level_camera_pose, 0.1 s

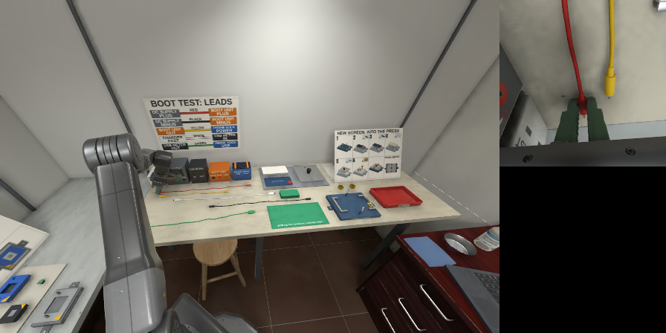R -498 650 650, -40 92 -3, 9 0 -100, 10. Base. Camera 666, 0 60 80, 100 0 0
R376662412460592497509500400010 B500500500

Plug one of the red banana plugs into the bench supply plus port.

R376660413460592501498500400000
